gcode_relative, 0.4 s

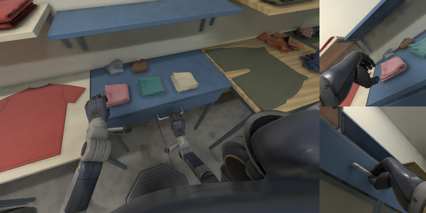R 429 -199 707, 98 -1 -19, 19 1 98, 0, tips 15 43 123, 22 52 125, 5 50 123, -12 54 121, -28 58 109. L 470 117 901, 67 0 -74, -74 1 -67, 30, tips 15 -24 124, 21 -70 125, 4 -69 125, -12 -70 121, -27 -71 109. Base. Head -18 56. Camera 100 -22 1351, 53 -17 -83, -31 -95 0

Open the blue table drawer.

T1 G91 G1 X-10.0 Y-0.1 Z-0.1 A-0.1 B-0.2 C-0.3 S0.0
T2 G91 G1 X0.0 Y0.0 Z0.0 A0.0 B0.0 C0.0 S30.2
